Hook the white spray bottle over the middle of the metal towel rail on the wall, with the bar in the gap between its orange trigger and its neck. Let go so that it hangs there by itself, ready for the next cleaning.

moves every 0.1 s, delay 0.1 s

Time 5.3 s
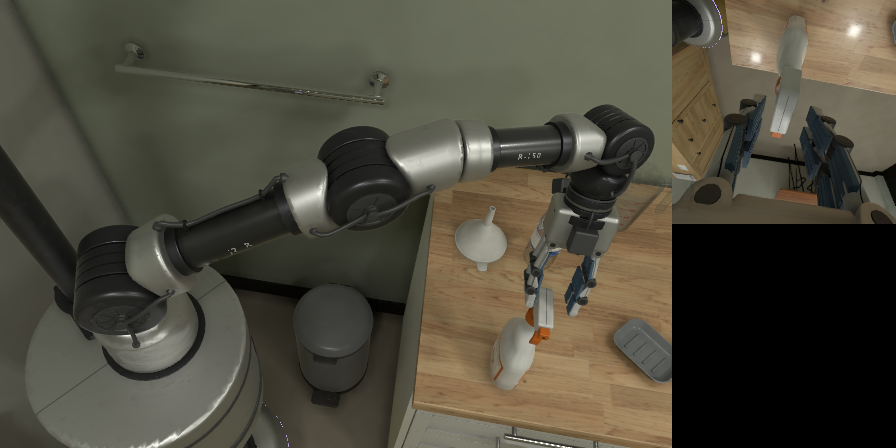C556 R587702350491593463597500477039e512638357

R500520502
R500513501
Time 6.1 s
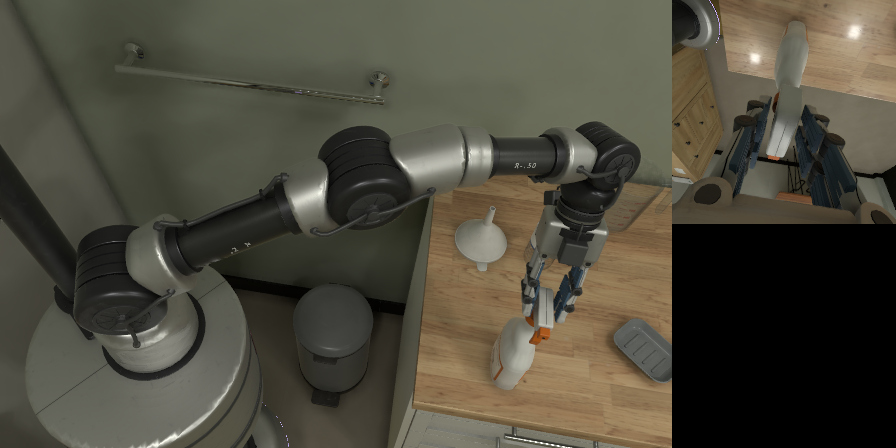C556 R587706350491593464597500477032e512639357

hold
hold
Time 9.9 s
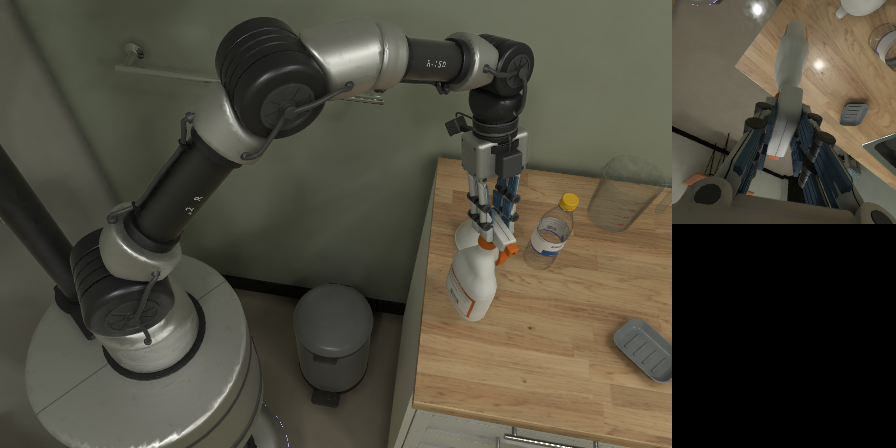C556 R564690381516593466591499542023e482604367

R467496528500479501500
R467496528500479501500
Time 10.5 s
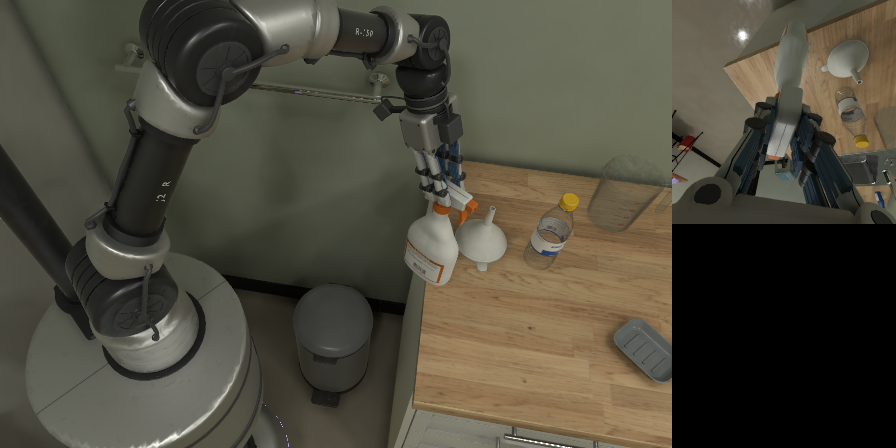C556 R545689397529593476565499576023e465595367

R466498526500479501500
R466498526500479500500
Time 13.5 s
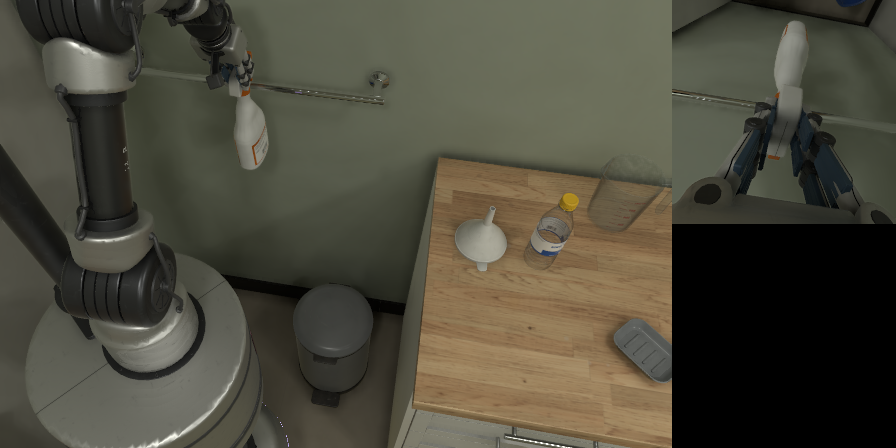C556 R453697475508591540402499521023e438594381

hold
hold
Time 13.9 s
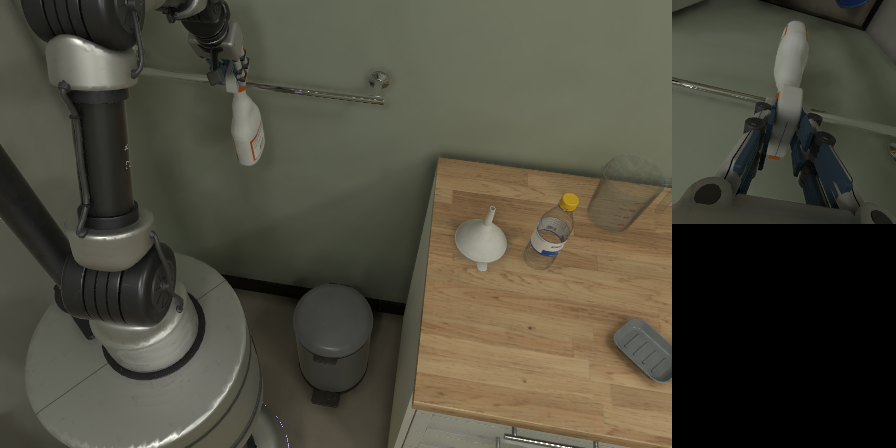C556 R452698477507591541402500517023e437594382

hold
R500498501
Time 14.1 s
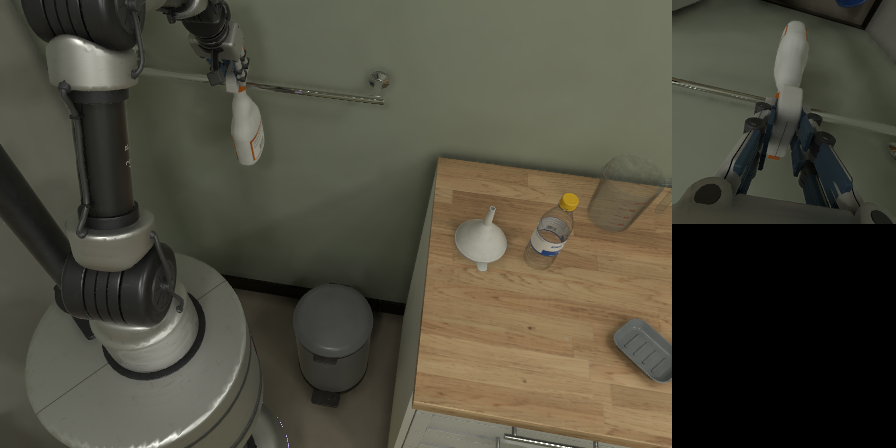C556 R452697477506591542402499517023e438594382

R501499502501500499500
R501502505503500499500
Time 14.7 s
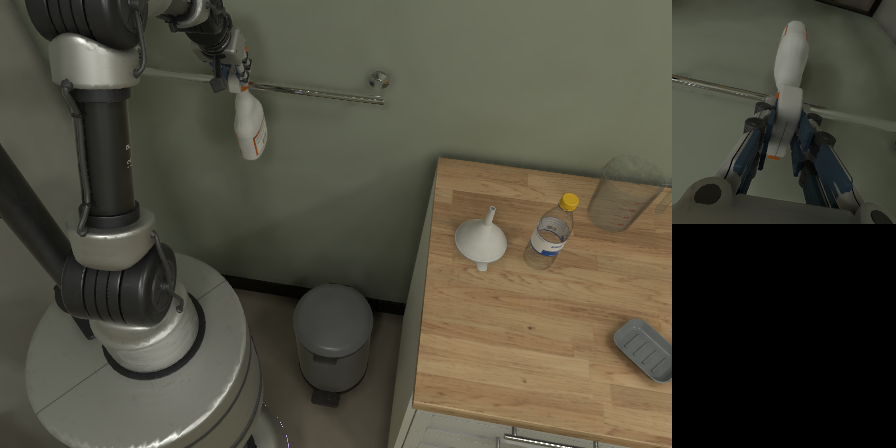C556 R452701479508587549402499518023e438595384

R500510501
R501510501
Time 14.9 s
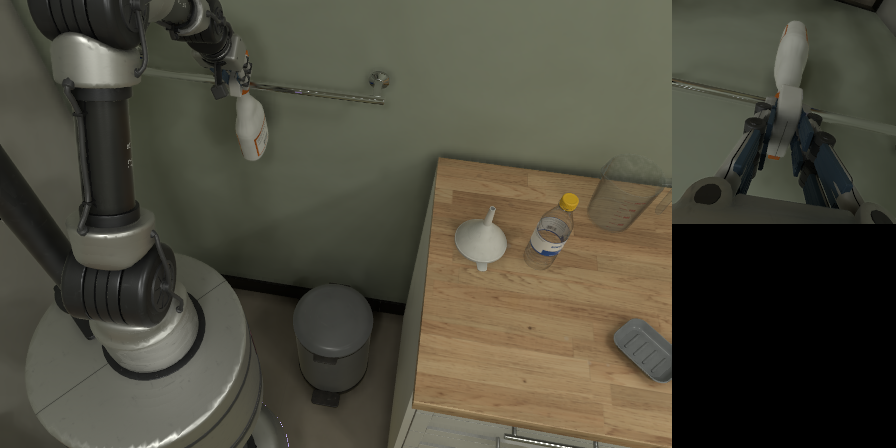C556 R452704480508586550402499518023e438596385

R500511501
R500509501
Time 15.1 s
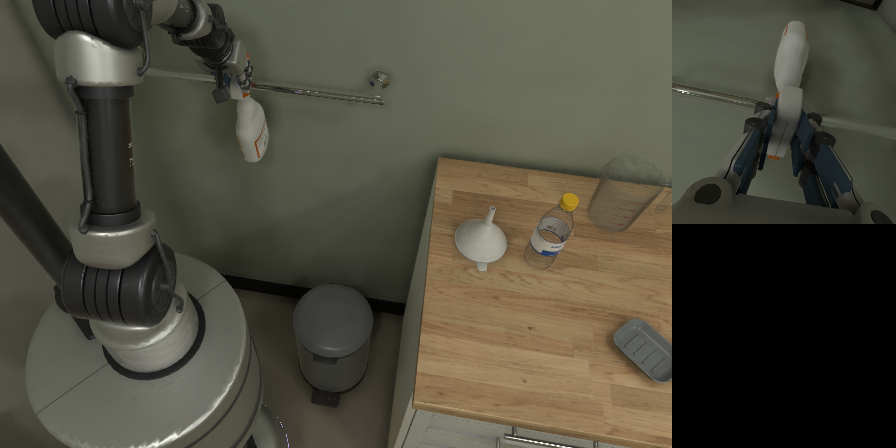C556 R453707480508587549402499518023e438597387

R500507501
R500504501
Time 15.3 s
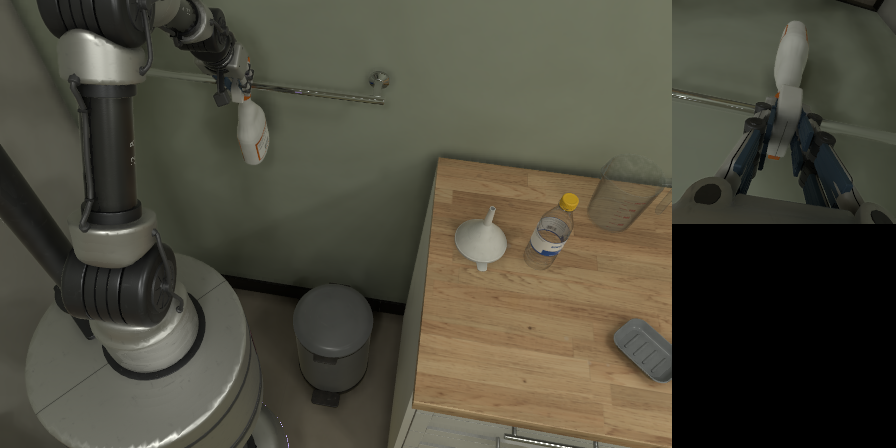C556 R452709480508587549402499518023e439598389

R500501500
hold
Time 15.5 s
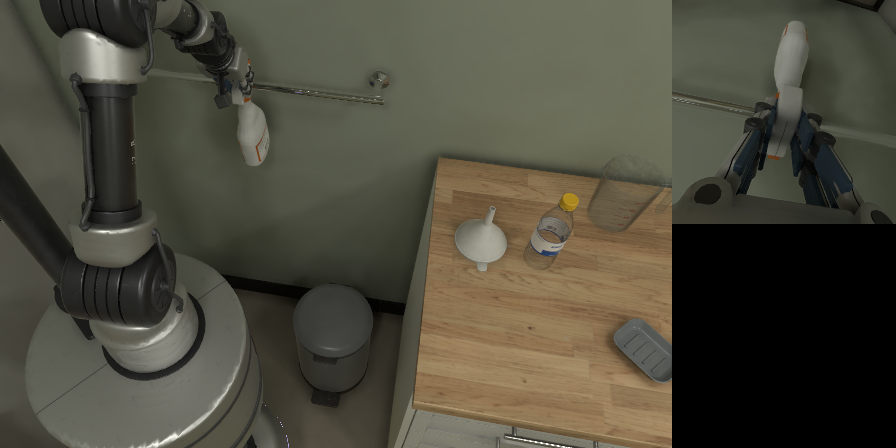C556 R453709480508586550402499518023e439598389

hold
R500498500
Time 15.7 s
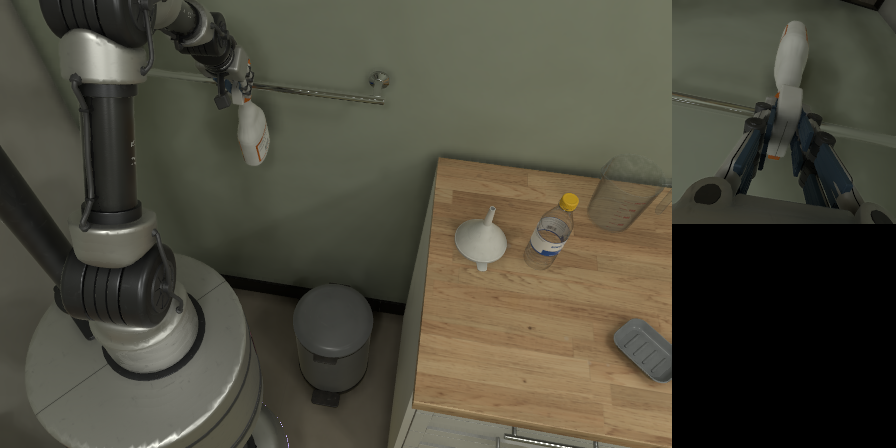C556 R453709480508586550402499518023e439598389

hold
hold
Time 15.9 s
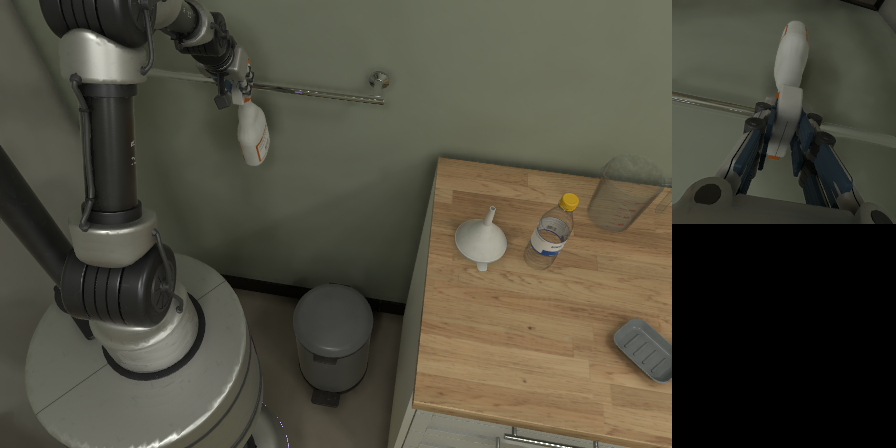C556 R453709480508587550402499518023e439598389

hold
R500498499
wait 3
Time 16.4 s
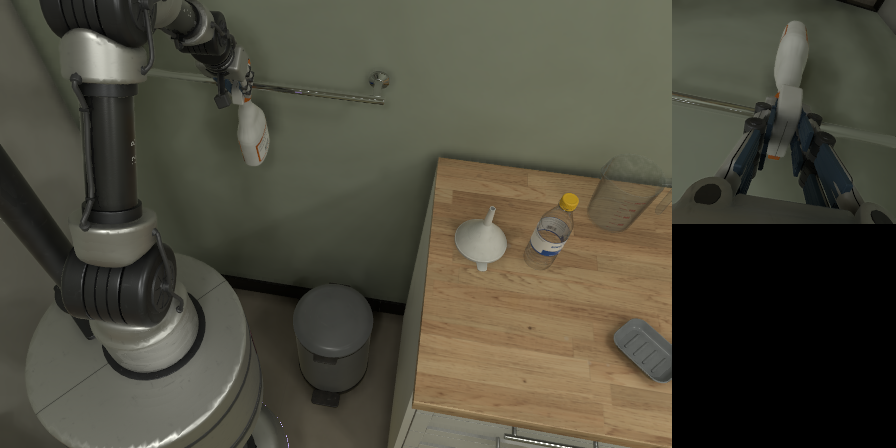C556 R453709480508587550402499518023e439598389

R500500500500500500512
hold
hold
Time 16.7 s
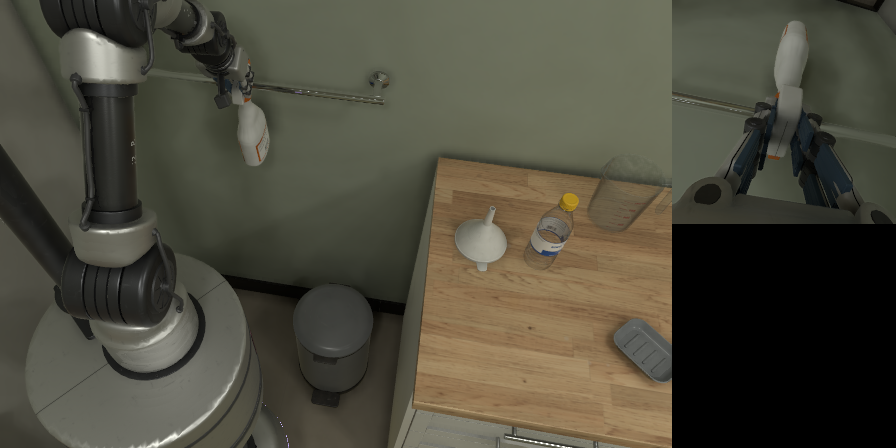C556 R453709481508587550402499518025e439598389

hold
hold
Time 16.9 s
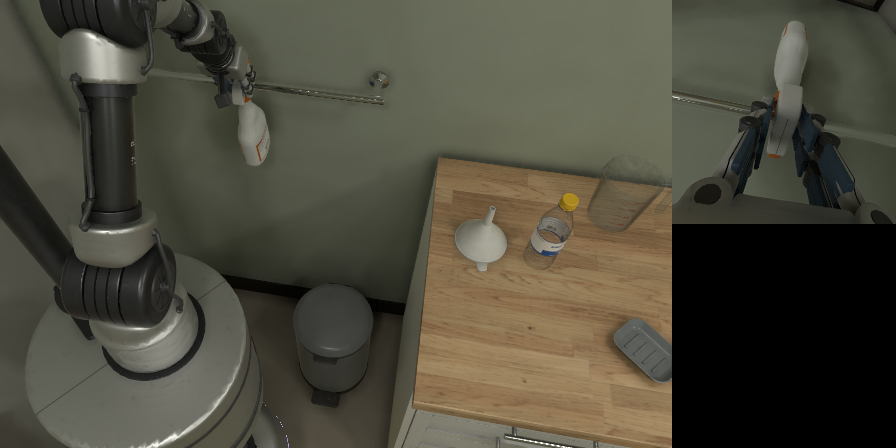C556 R453709481508587550402499518036e439598389

R500500499
R500499499500500500540
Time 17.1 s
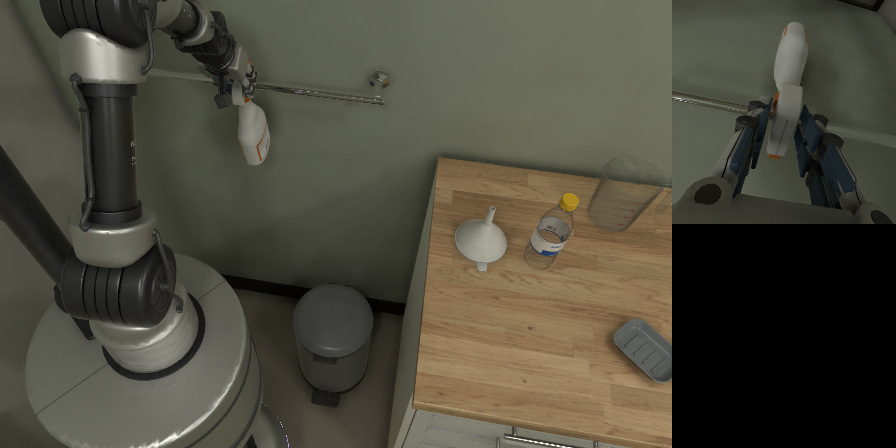C556 R453709480508586550402499518036e439598389

R500497497500500500540
R499492495500500500540
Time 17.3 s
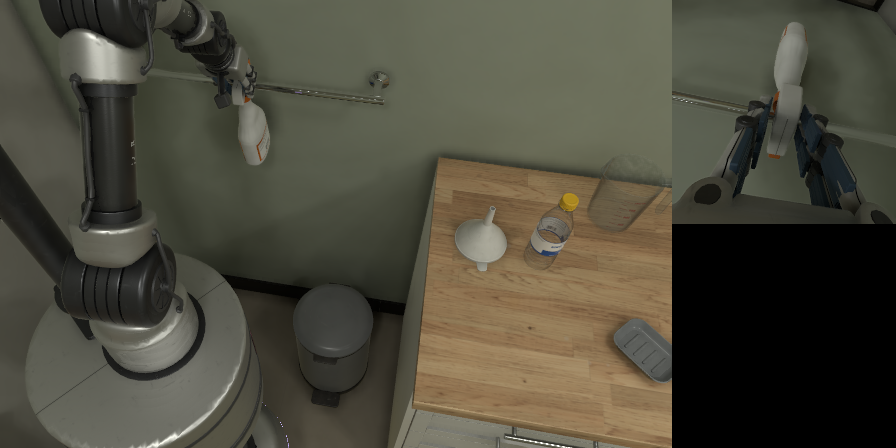C556 R452708480508586550402499518043e439598388

R498480489500500500539
R497469484
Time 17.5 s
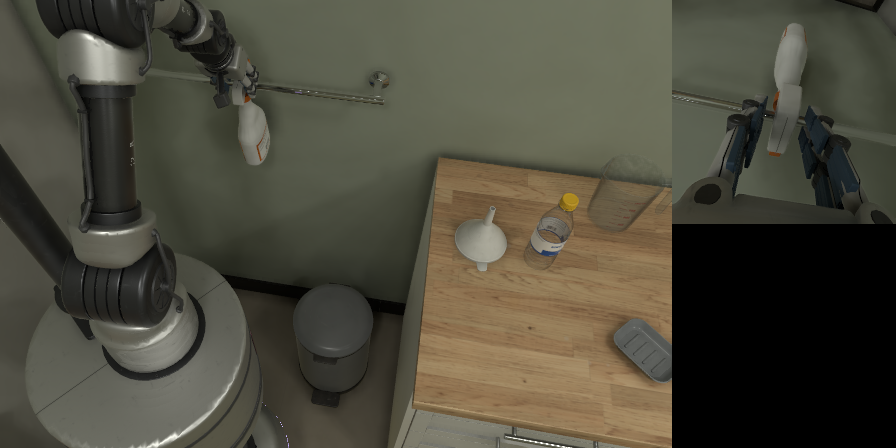C556 R452706478508586550402499518055e438596385

R497460479
R497457477
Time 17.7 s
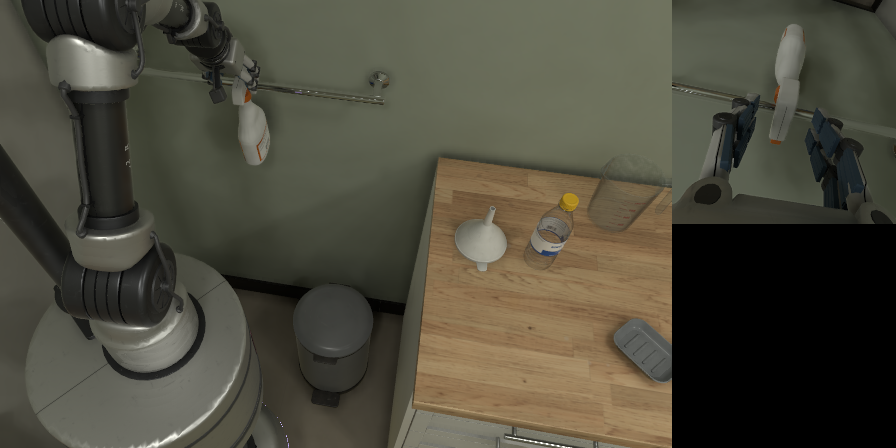C556 R452698474508586550402499518073e437592378

R497458479
R497463482
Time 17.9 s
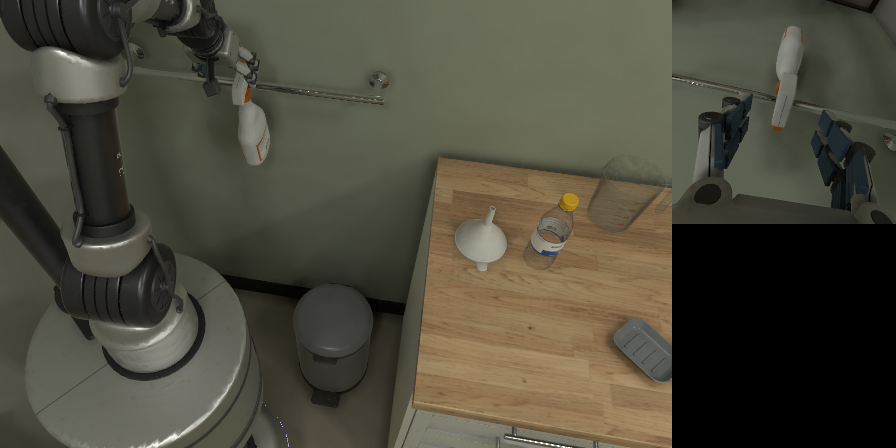C556 R451690470508586550402499518078e436589370

R498473487
R499483492
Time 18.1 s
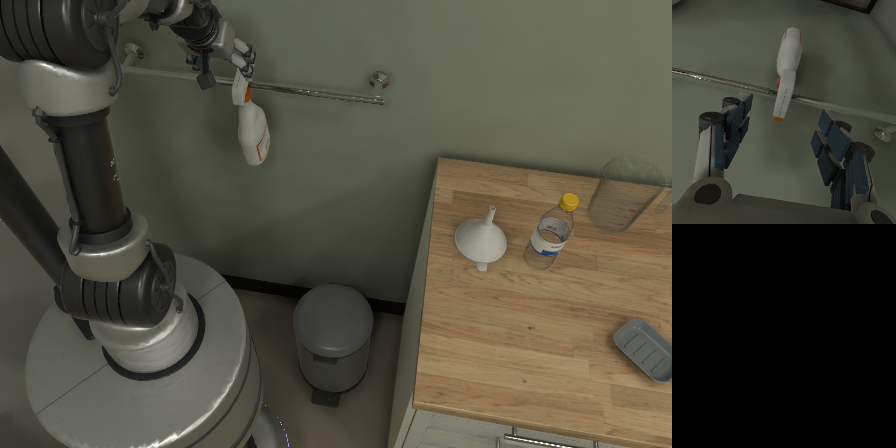C556 R450684467508586550402499518078e435587365

R500493496
R500498499
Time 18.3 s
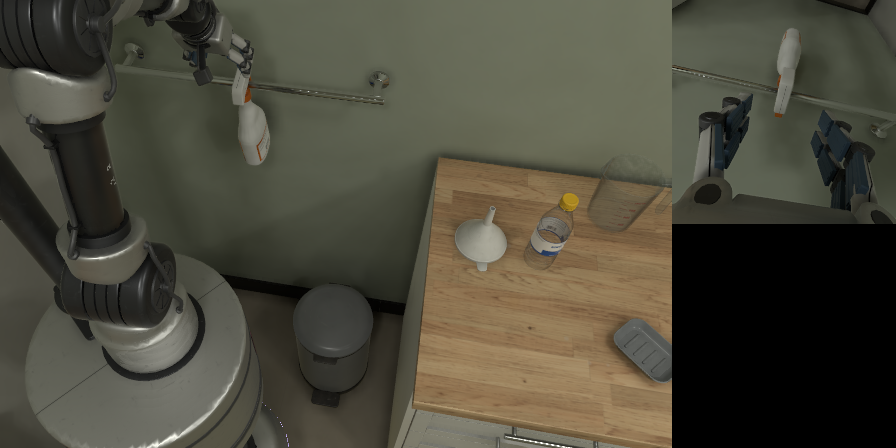C556 R450682466508586550402499518078e435587363

hold
hold
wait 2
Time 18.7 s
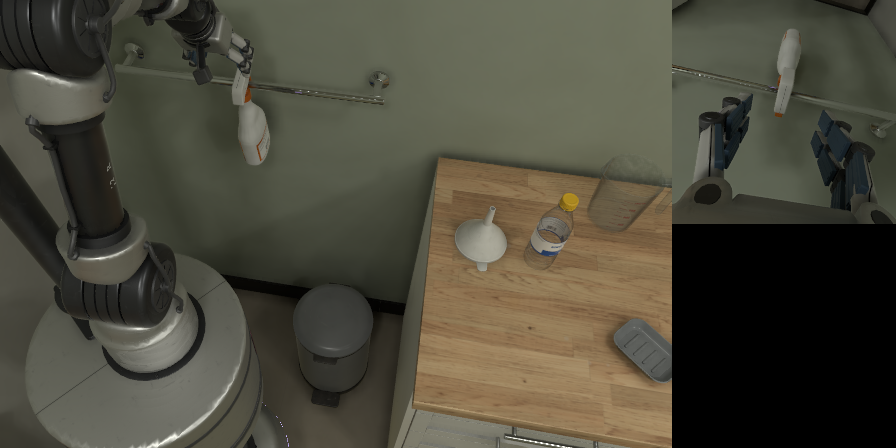C556 R450682466508586550402499518078e435587363

R500500501
hold
R501500501
hold
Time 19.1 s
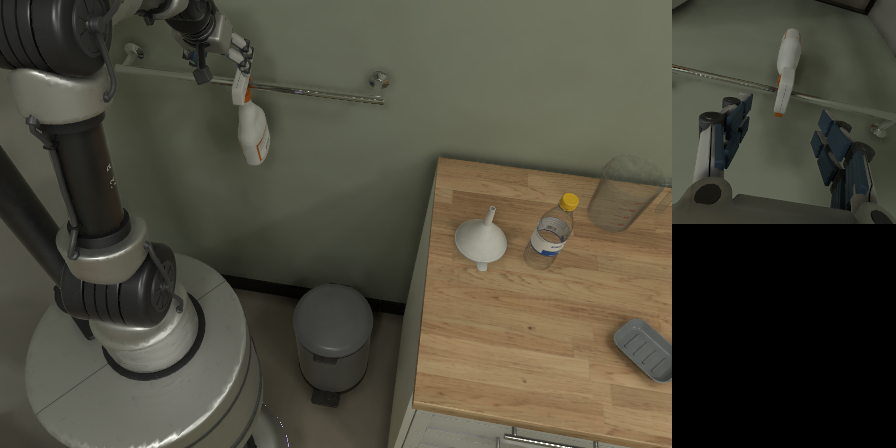C556 R450682466508586550402499518078e435587363

hold
hold
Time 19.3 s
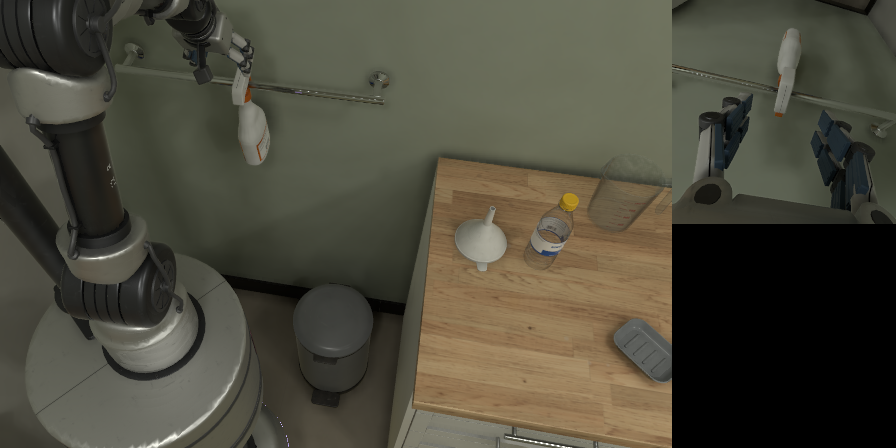C556 R451682466508586550402499518078e435587364

hold
hold
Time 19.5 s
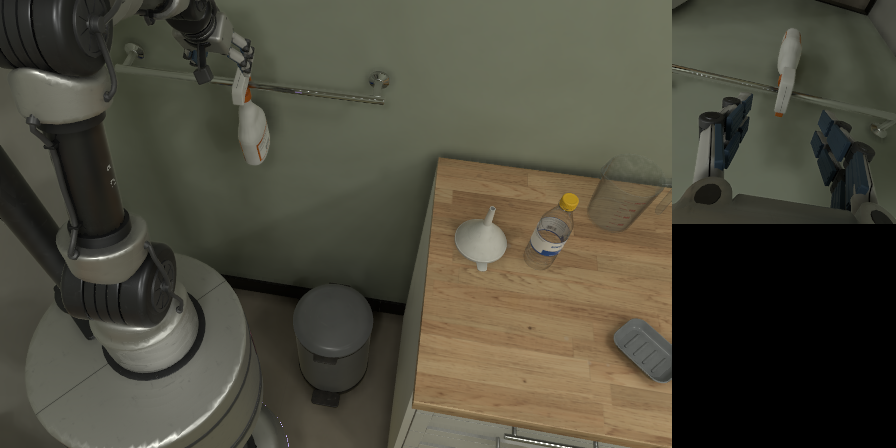C556 R451682466508586550402499518078e435587364

hold
hold
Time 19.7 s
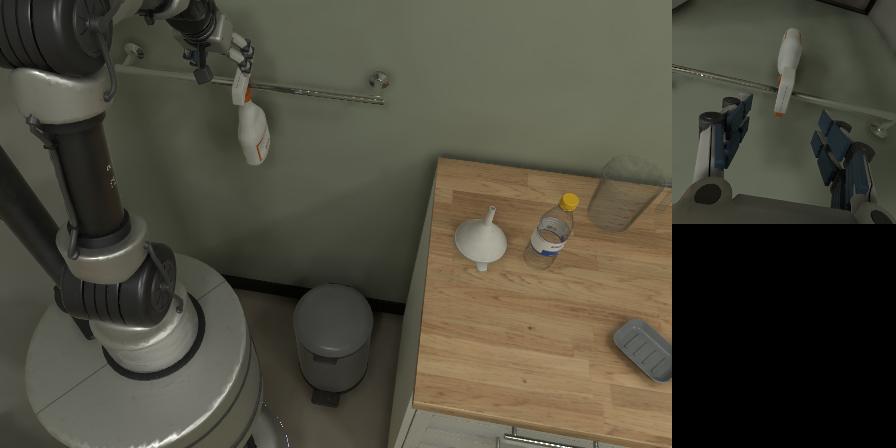C556 R451682466508586550402499518078e435587363

hold
hold
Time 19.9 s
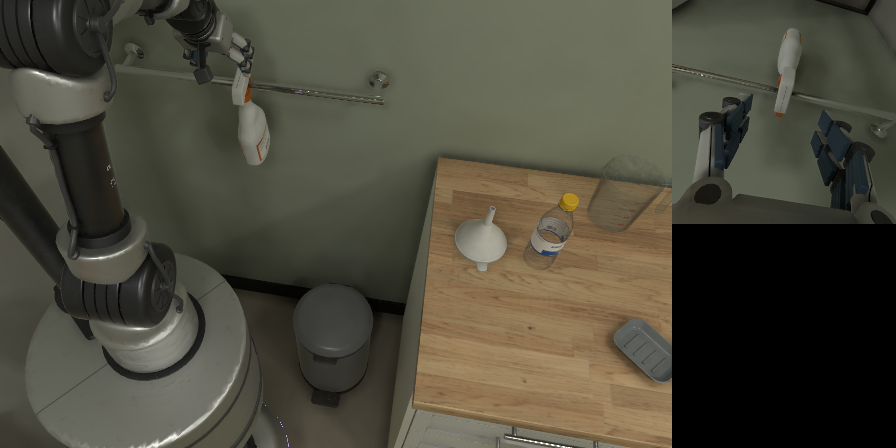C556 R451682466508586550402499518078e435587363

hold
hold
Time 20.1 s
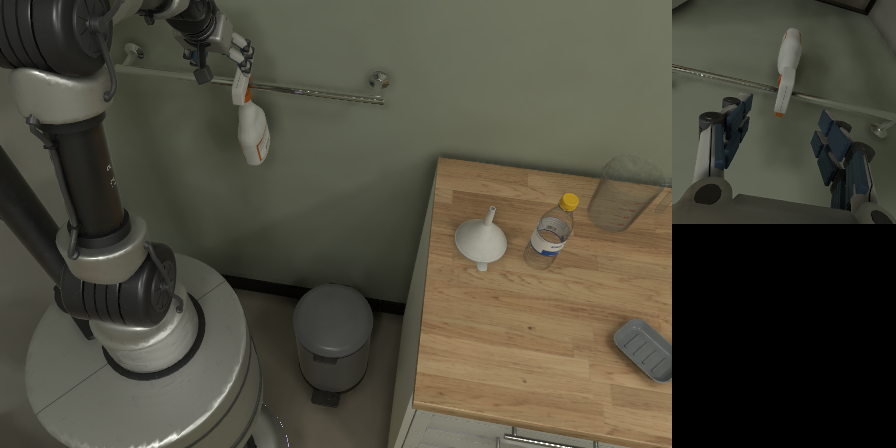C556 R451682466508586550402499518078e435587363

done
